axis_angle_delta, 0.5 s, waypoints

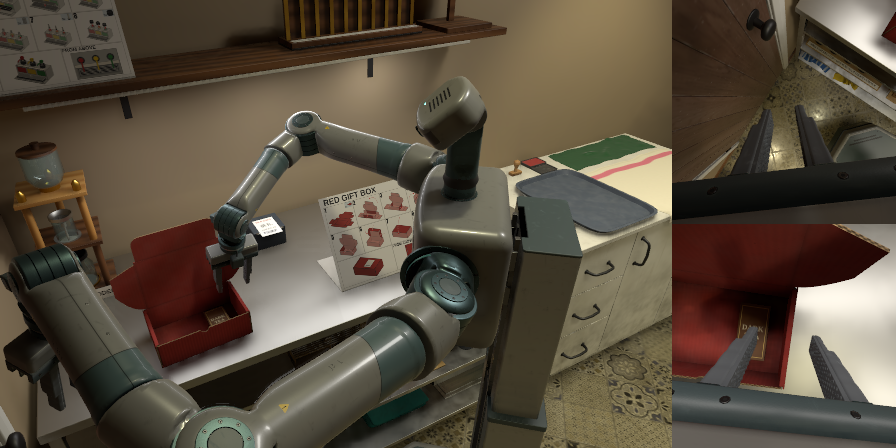R 649 -130 995, 22 -22 -95, -72 -70 -1, 70. L 630 469 1239, 26 -3 -97, -14 -99 0, 30. Base. Camera 65 881 1871, 22 -82 -52, -97 -25 -3

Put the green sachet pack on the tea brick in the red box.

right position: -10.0 -13.0 4.5; rotation: 0.15 0.14 -0.98 14.9
left position: 0.0 -0.1 0.0
base: 0.0 0.0 0.0
